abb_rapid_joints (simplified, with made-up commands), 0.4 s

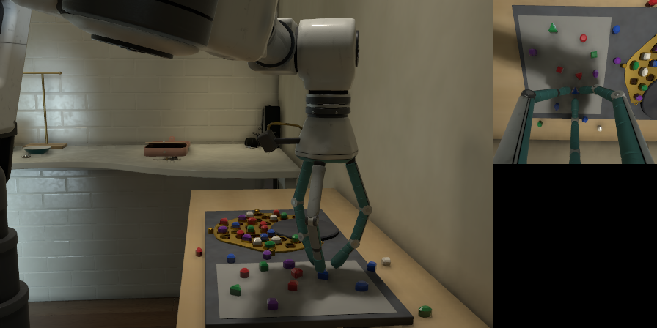R joints 80 30 -93 110 77 -86 11, 534 -42 40, 0 0 -100, 36 93 0, 20, tips 0 -16 199, 14 8 200, -14 8 199. Torso joints 336. Base. Camera 468 -741 301, -6 98 -17, 100 6 0
MoveAbsJ [80.5,30.5,-92.7,109.9,76.7,-85.6,11.1], v10, fine, tool0;
g_MoveTo 19.9;
Set_thumb [0.0,-16.4,199.3];
Set_index [13.9,8.2,199.5];
Set_middle [-14.1,8.4,199.2];
Set_torso [336.1];
Set_base [0.0,0.0,0.0];

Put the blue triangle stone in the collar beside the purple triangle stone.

MoveAbsJ [79.2,30.2,-93.4,109.2,75.2,-84.6,11.0], v40, fine, tool0;
g_MoveTo 9.8;
Set_thumb [0.0,-12.3,199.3];
Set_index [8.9,5.2,199.4];
Set_middle [-9.6,5.7,199.5];
